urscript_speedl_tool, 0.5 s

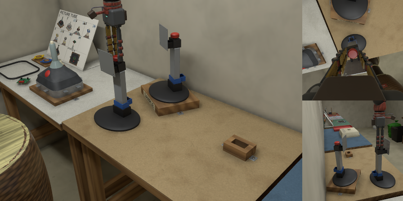R -146 440 1174, 0 100 0, 52 0 -86, 42. Camera 717, -2 48 88, 100 3 0

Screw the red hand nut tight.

speedl(in_tool([0.000, 0.001, 0.000, 0.00, 0.00, -2.09]), a=5)
rq_move(174)
